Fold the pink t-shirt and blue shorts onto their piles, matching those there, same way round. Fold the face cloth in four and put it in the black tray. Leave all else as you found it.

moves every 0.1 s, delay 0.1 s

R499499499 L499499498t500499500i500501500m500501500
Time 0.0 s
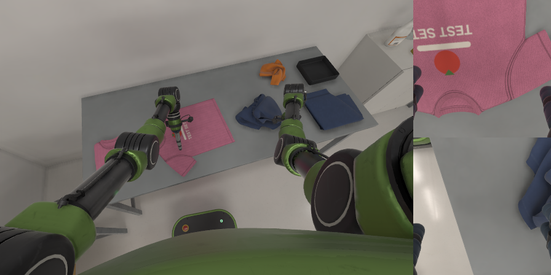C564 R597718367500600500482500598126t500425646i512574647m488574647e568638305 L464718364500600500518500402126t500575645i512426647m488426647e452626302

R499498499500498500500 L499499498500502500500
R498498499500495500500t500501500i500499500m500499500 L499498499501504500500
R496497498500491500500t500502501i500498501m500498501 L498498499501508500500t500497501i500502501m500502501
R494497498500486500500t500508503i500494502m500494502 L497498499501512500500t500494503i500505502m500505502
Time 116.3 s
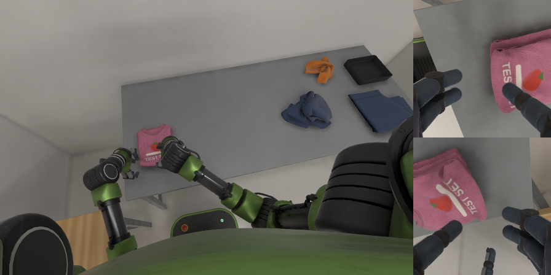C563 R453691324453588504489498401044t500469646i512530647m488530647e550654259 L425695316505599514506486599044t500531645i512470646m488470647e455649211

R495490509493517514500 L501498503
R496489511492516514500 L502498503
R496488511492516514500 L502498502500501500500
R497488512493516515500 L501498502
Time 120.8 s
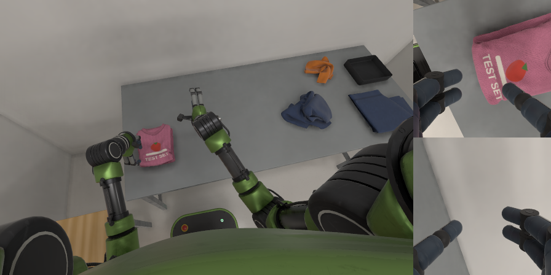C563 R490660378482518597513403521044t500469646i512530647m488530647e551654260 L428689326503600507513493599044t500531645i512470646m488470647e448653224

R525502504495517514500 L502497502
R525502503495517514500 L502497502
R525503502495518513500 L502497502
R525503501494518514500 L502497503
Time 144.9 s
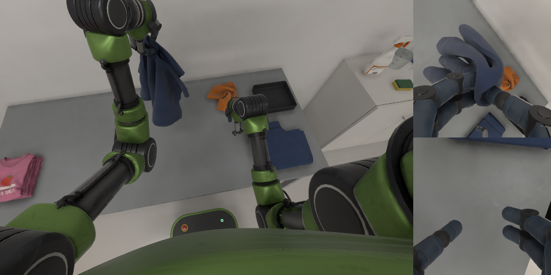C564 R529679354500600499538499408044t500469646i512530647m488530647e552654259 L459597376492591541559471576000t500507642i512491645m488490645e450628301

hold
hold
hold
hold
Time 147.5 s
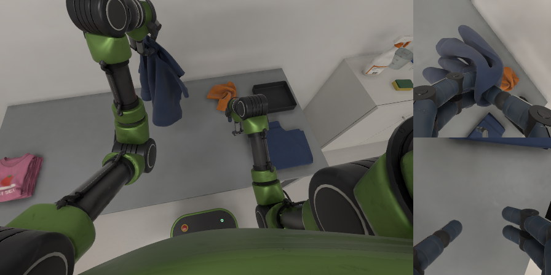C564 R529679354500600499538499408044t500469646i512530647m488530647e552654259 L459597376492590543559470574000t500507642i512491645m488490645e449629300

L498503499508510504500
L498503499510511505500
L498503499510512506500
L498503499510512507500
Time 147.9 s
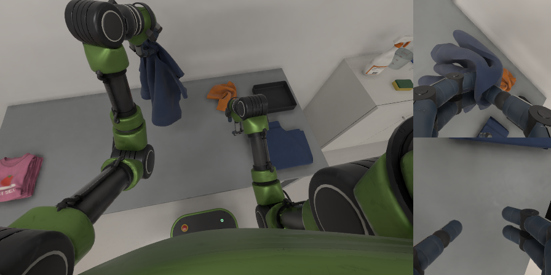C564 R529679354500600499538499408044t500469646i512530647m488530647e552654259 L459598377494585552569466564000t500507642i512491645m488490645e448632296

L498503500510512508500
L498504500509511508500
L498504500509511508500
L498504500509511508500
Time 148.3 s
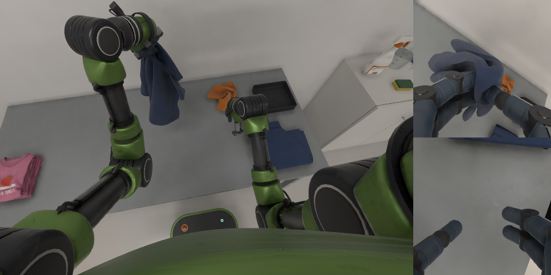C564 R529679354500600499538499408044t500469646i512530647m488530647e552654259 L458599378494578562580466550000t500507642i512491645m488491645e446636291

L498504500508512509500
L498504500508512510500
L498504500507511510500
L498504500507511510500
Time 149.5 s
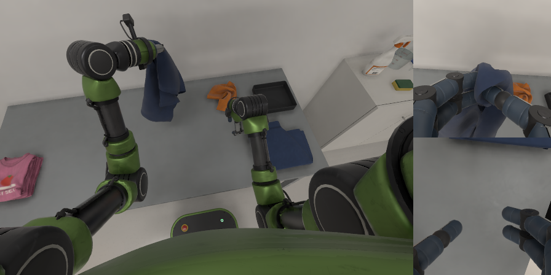C564 R529679354500600499538499408044t500469646i512530647m488530647e552654259 L456604380497558582600495507000t500507642i512491645m488491644e442643282

L498505501506509513500
L498505500506509513500
L498505500506508513500
L498504500506508513500
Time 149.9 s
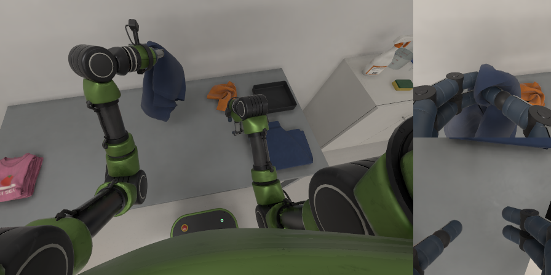C564 R529679354500600499538499408044t500469646i512530647m488530647e552654259 L455606381498551586599510496000t500507642i512491645m488491644e442644280

L498504501506508514500
L498504501506508514500
L498504501506508514500
L499504500506507514500
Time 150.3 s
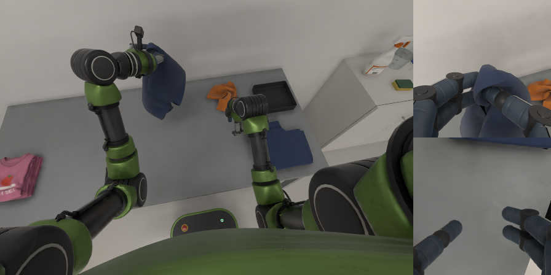C564 R529679354500600499538499408044t500469646i512530647m488530647e552654259 L455608382498545589596527488000t500507642i512491645m488491644e442644278

L498504500506507514500
L499504500506506514500
L498504501506506514500
L498504501506506515500m500517492
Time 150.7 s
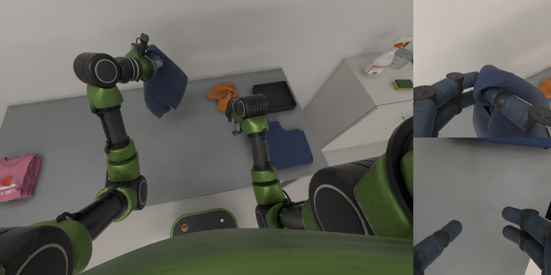C564 R529679354500600499538499408044t500469646i512530647m488530647e552654259 L454610383499538592588544483000t500507642i512491645m488491644e442645276

L498504501506506515500
L498505501505506515500
L498505501505505515500
L498504500505505515500
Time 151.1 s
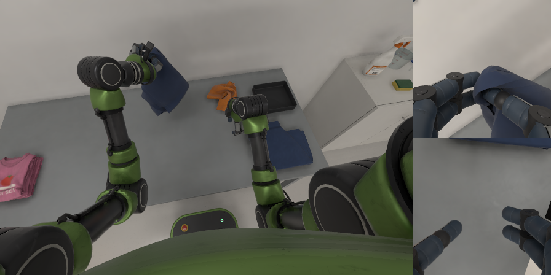C564 R529679354500600499538499408044t500469646i512530647m488530647e552654259 L453611383499532595579558481000t500507642i512491645m488491644e442646275

L498504500506505515500
L498504500506505515500
L499504501505504514500
L499504501504503513500
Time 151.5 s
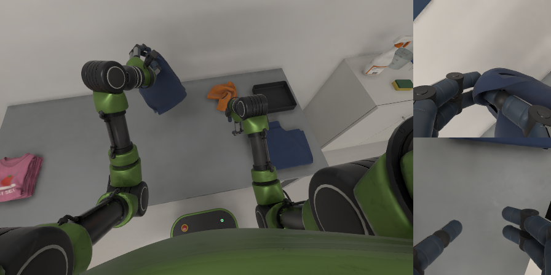C564 R529679354500600499538499408044t500469646i512530647m488530647e552654259 L453613384500526597566572481000t500506642i512491645m488491644e443647272

L499502500504502511500
L499501500503502508500
L499500499502501505500
hold
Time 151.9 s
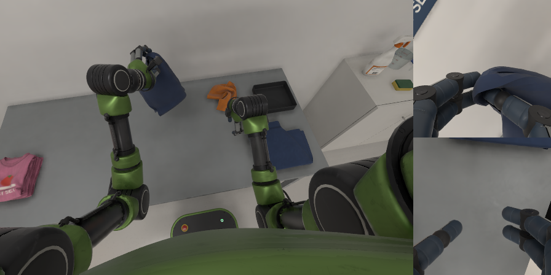C564 R529679354500600499538499408044t500469646i512530647m488530647e552654259 L452614385500521598555582482000t500506642i512491645m488491644e443648271

hold
hold
hold
hold
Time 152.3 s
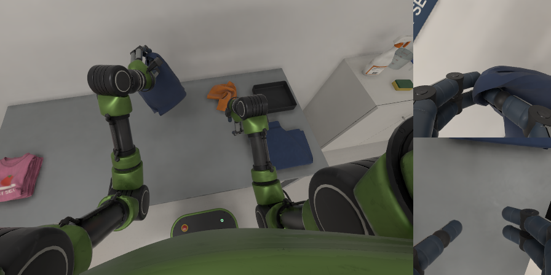C564 R529679354500600499538499408044t500469646i512530647m488530647e552654259 L452615385500521598553583483000t500506642i512491645m488491644e444648271

L501498498
hold
hold
hold
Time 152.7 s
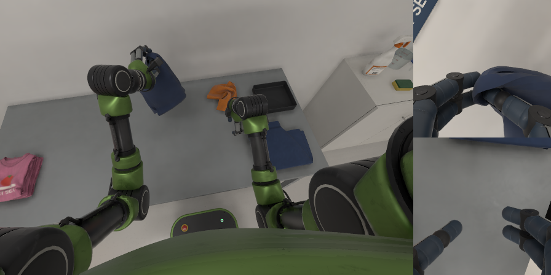C564 R529679354500600499538499408044t500469646i512530647m488530647e552654259 L452614385500521598553583483000t500506642i512491645m488491644e444648271

hold
hold
hold
hold
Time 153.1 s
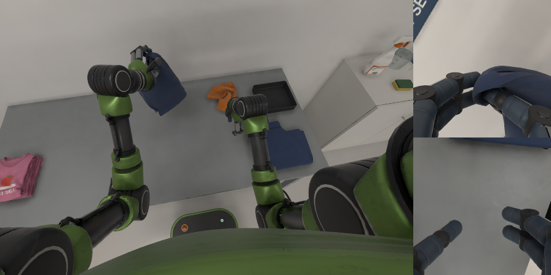C564 R529679354500600499538499408044t500469646i512530647m488530647e552654259 L452614385500521598553583483000t500506642i512491645m488491644e444648271

R500495499e500496501 L500494498e500496500
R500487499e500488501 L500487498e500488500
R500478499e500480502 L500477498e500479501
R500470498e499475503 L500470498e500474504
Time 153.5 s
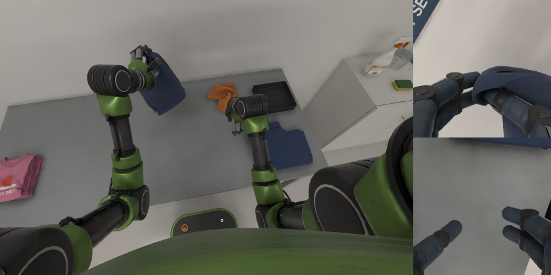C564 R529679354500600499538499408044t500469646i512530647m488530647e552654259 L452614385500521598553583483000t500506642i512491645m488491644e444648271

R500468498e499474503 L500468498e500472505
R500469499e499474503 L500469499e500473504
R500473499e500474502 L500472499e500473502
R500475499e500474501 L500474499e500474500
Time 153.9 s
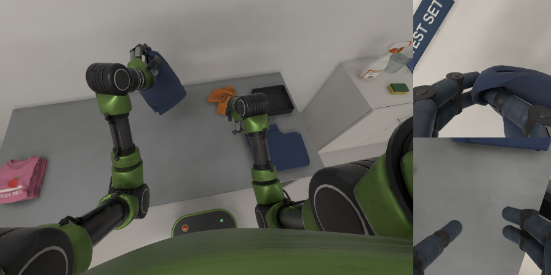C564 R529677354500600499538499408044t500469646i512530647m488530647e552654260 L452613385500521598553583483000t500506642i512491645m488491644e444647272

R500481499e500474498 L500480498e500476496
L500488498
hold
R500499498
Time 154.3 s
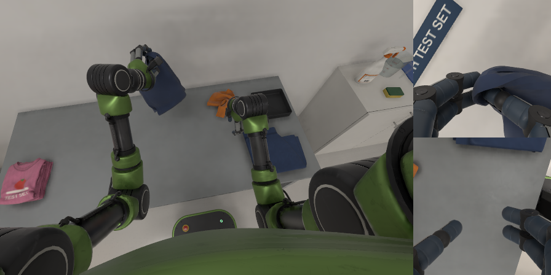C564 R529679355500600500538499408044t500469646i512530647m488530647e552654259 L452614385500521598553583483000t500506642i512491645m488491644e444648271

hold
hold
hold
hold
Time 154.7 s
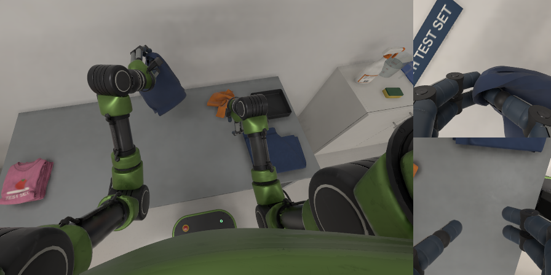C564 R529679354500600499538499408044t500469646i512530647m488530647e552654259 L452614385500521598553583483000t500506642i512491645m488491644e444648271

hold
hold
hold
B500504500
B500514500
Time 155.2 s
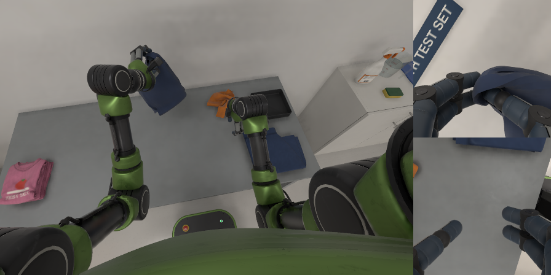C564 R529679354500600499538499408044t500469646i512530647m488530647e551654259 L452614385500521598553583483000t500506642i512491645m488491644e443648271

B500527500
B500539500
B499549500
B499556500
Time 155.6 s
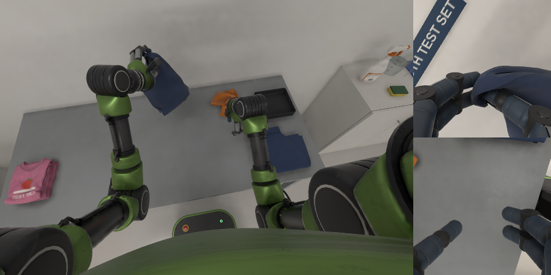C564 R527679354500600499538499408044t500469646i512530647m488530647e549654258 L451614385499521598553583483000t500506642i512491645m488491644e440648270

B499559500
B500558500
B500553500
R504500500 B500545500
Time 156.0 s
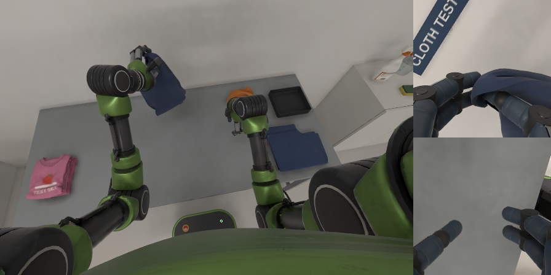C563 R530679355501600500538499408044t500469646i512530647m488530647e553654259 L452614385500521598554583483000t500506642i512491645m488491644e445648271

B499534500
B500521500
B500509501
hold
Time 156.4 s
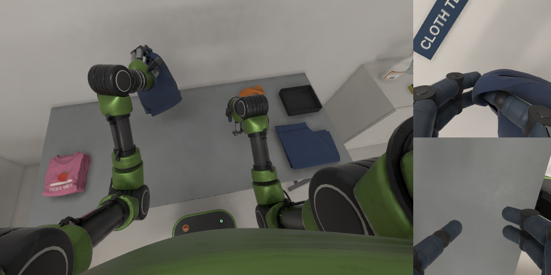C563 R531679355501600500538499408044t500469646i512530647m488530647e554654259 L453614385500521598554583483000t500506642i512491645m488491644e446648271

hold
hold
hold
hold
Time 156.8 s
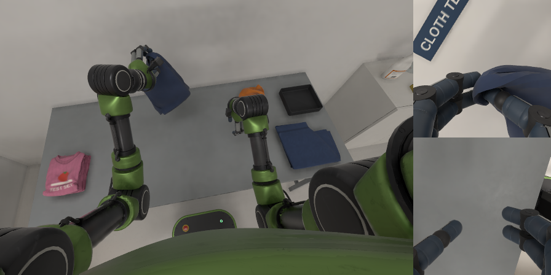C564 R529679354500600499538499408044t500469646i512530647m488530647e551654259 L452614385500521598553583483000t500506642i512491645m488491644e442648270

hold
hold
hold
hold
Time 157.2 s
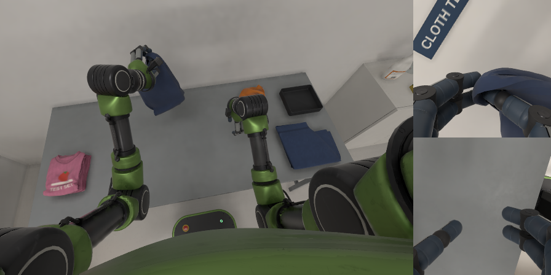C564 R530679354500600499538499408044t500469646i512530647m488530647e553654259 L452614385500521598554583483000t500506642i512491645m488491644e444648271

hold
hold
hold
hold
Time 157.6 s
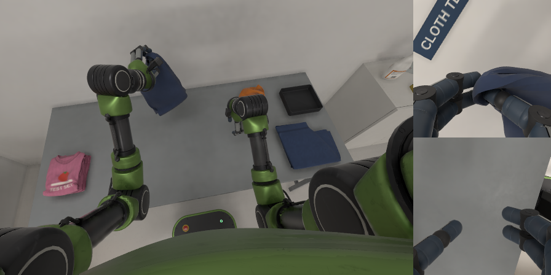C564 R529679354500600499538499408044t500469646i512530647m488530647e552654259 L452614385500521598553583483000t500506642i512491645m488491644e443648271

hold
hold
hold
hold
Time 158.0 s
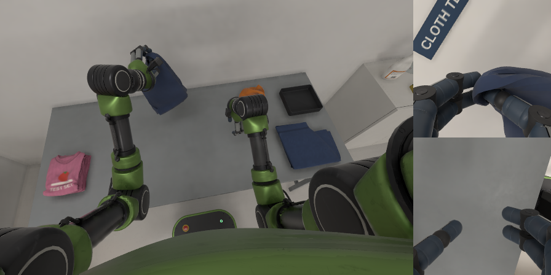C564 R530679354500600499538499408044t500469646i512530647m488530647e552654259 L452614385500521598553583483000t500506642i512491645m488491644e444648271

hold
hold
hold
hold
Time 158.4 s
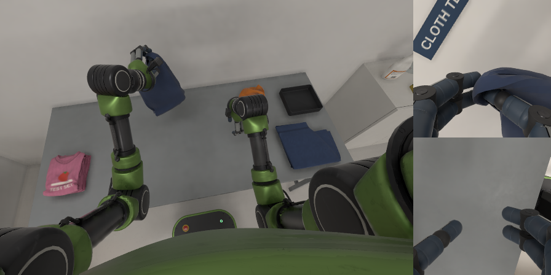C564 R529679354500600499538499408044t500469646i512530647m488530647e552654259 L452614385500521598553583483000t500506642i512491645m488491644e444648271

hold
hold
hold
hold
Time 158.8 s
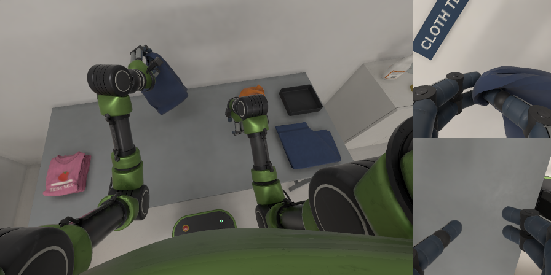C564 R529679354500600499538499408044t500469646i512530647m488530647e552654259 L452614385500521598553583483000t500506642i512491645m488491644e444648271

hold
hold
hold
hold
